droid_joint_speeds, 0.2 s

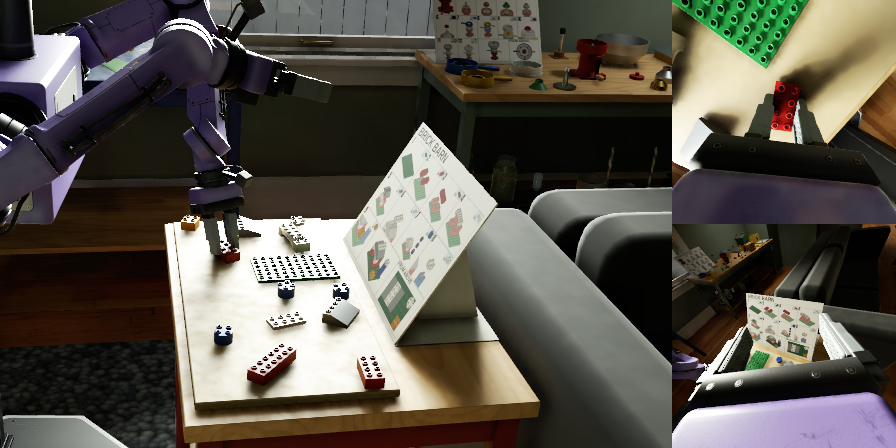R joints 150 87 64 117 95 54 -16, 522 -282 464, 78 54 -31, 57 -82 3, 94. L joints 122 24 41 124 73 36 32, 409 49 35, 18 -27 -95, -83 -56 0, 30. Torso joints 655. Base. Camera 444 -1608 837, 10 91 -41, 99 -8 7

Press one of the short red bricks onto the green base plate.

[-0.02, 0.01, -0.02, 0.01, -0.05, 0.01, 0.01, 0.11, 0.05, 0.02, 0.02, 0.01, 0.10, 0.02, -0.11, 0.81, 0.000, 0.000, 0.000, 0.00]
